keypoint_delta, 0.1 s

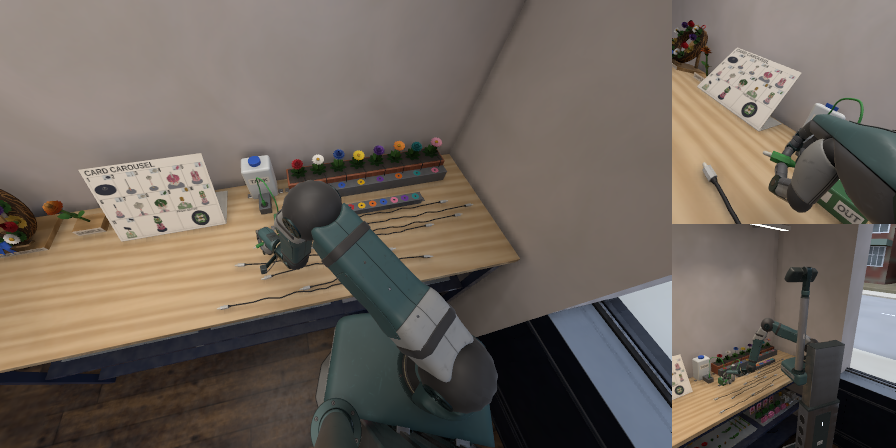R -275 801 424, -47 88 12, -43 -34 84, 1, tips 18 35 106, 19 57 107, 7 45 63. Base. Head 10 57. Camera 893, 0 84 54, 100 0 0

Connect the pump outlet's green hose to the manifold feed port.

R522493516529506539529507528t502514492i503487492m500500500 B500500500
